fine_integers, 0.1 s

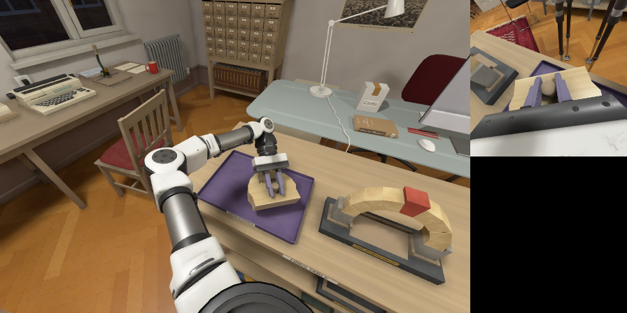R 644 -10 110, -73 -38 -57, -46 89 0, 25. Base. Camera 250 22 617, 70 19 -68, 26 -97 0
64428,-1050,11045,5212,-21215,2697,2536,0,0,0

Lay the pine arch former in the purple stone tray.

66011,-1125,9428,5314,-21022,2789,924,-13,4,0
